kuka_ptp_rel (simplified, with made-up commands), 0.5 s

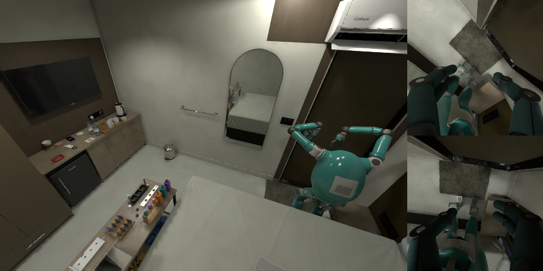R joints 152 51 -112 109 130 -69 148, 410 -54 265, 0 0 -100, 21 -98 0, 65, tips 0 -42 146, 12 41 147, -12 41 147. L joints 102 77 -52 120 -70 104 25, 399 211 270, 0 0 -100, 70 -71 0, 66, tips 0 42 146, 12 -40 147, -12 -40 147. Torso joints 431. Base. Camera -1557 867 1414, 77 29 -57, 37 -93 2

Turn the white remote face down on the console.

R: PTP_REL {A1 0.08, A2 0.10, A3 0.00, A4 0.17, A5 -0.02, A6 0.04, A7 0.08}
R: GRIP(65.5)
L: PTP_REL {A1 0.05, A2 0.00, A3 0.03, A4 0.13, A5 0.06, A6 0.01, A7 0.14}
SET_base({forward 25.9, left 64.2, turn_left 13.78})
